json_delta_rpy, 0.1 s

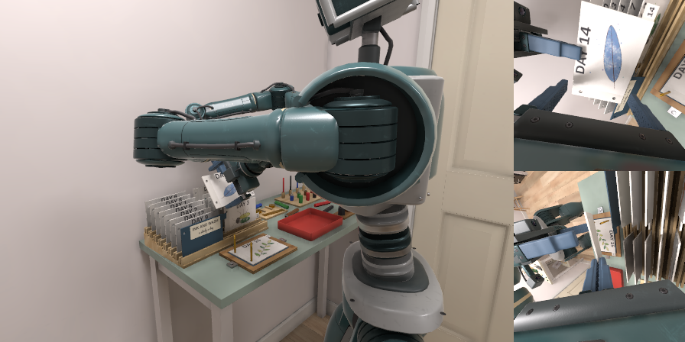R 427 -233 236, -52 24 -82, 74 -35 -58, 2. L 399 -160 209, 75 -35 -57, -51 25 -82, 110. Base. Camera 62 627 452, 27 -93 -23, -96 -28 -1

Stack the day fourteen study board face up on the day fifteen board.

{"right": {"grip": 0.00}, "left": {"position": {"x": 6.5, "y": 0.4, "z": -4.9}, "rotation": {"roll": -0.2, "pitch": 0.5, "yaw": 0.0}}}
